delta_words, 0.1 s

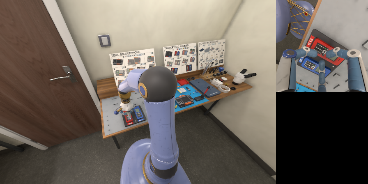R -72 602 378, 4 99 -11, -34 12 93, 25, tips 0 -22 131, 17 10 130, -17 10 130. Base. Camera 648, 0 69 72, 100 0 0

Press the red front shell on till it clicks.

R down 1 away 2 tipnear 1 tipright 1 open 7t500498501i504503502m496503502
